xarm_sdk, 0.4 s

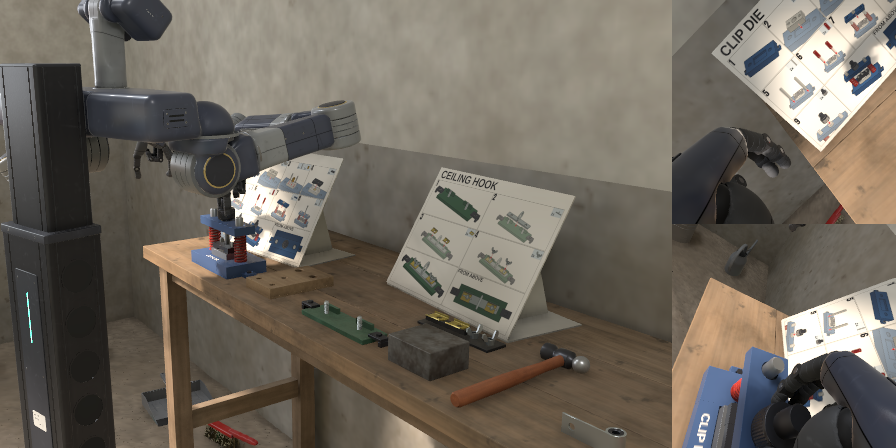R 412 112 147, 1 -1 -100, 59 81 0, 34, tips 14 22 124, 24 71 125, 6 71 126, -10 41 57, -22 41 52. L 448 449 203, 0 0 -100, -91 42 0, 70, tips 15 -4 125, 24 -89 126, 7 -89 126, -10 -40 66, -22 -39 59. Base. Camera -814 -1274 526, 75 63 -22, 64 -77 0
right.set_servo_cartesian([411.7, 111.8, 146.8, -180.0, 0.8, 143.9])
right.set_gripper_position(303)
right.move_thumb(14.4, 21.7, 124.1)
right.move_index(24.4, 70.7, 125.4)
right.move_middle(6.0, 71.2, 125.9)
right.move_ring(-9.7, 41.2, 57.0)
right.move_little(-21.6, 41.1, 51.9)
left.set_servo_cartesian([448.2, 449.0, 202.7, -179.9, 0.0, -114.9])
left.set_gripper_position(624)
left.move_thumb(14.9, -3.8, 124.6)
left.move_index(24.1, -89.4, 125.6)
left.move_middle(6.6, -89.3, 125.6)
left.move_ring(-10.1, -40.0, 66.3)
left.move_little(-21.8, -39.4, 59.3)
base.move(0.0, 0.0, 0.0)

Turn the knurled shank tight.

right.set_servo_cartesian([411.3, 111.3, 146.1, -179.6, 1.4, 99.3])
right.set_gripper_position(172)
right.move_thumb(17.5, 40.4, 119.4)
right.move_index(23.0, 59.8, 123.7)
right.move_middle(5.8, 60.2, 122.6)
right.move_ring(-10.6, 42.6, 55.7)
right.move_little(-21.2, 40.8, 52.1)
left.set_servo_cartesian([448.3, 448.6, 203.0, -179.9, 0.1, -114.9])
left.set_gripper_position(626)
left.move_thumb(14.9, -3.9, 124.6)
left.move_index(24.0, -89.9, 125.5)
left.move_middle(6.6, -89.1, 125.6)
left.move_ring(-10.2, -39.9, 66.2)
left.move_little(-20.8, -39.5, 58.6)
base.move(0.0, -0.1, 0.0)
